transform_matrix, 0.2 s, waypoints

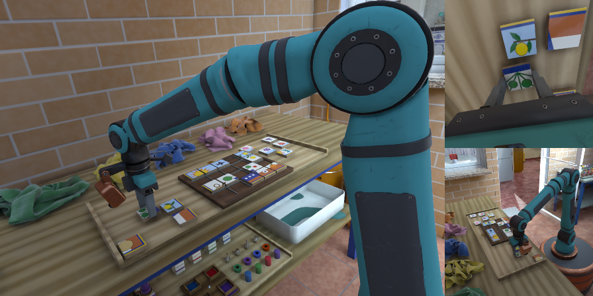R 649 238 41, 0 0 -100, -99 -11 0, 53. Camera -20 380 457, 79 -49 -37, -55 -83 -9
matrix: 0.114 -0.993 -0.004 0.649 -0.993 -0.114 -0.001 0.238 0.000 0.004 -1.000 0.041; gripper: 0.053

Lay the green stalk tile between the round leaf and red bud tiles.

matrix: 0.044 -0.999 -0.001 0.649 -0.999 -0.044 -0.001 0.223 0.001 0.001 -1.000 0.068; gripper: 0.043
